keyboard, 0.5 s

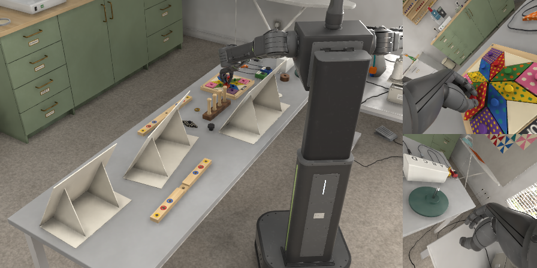R 756 1074 2322, 0 100 0, 10 0 99, 26, tips 13 20 104, 20 59 106, 6 59 105, -8 34 55, -18 33 50. L 132 1190 2250, 0 100 0, 80 0 -60, 7, tips 12 -28 105, 20 -45 105, 5 -50 106, -9 -35 51, -18 -33 47. Base. Camera 1249, 0 56 83, 100 1 0

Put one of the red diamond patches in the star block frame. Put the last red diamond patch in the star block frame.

L> d1 f10 w2 q1 x7
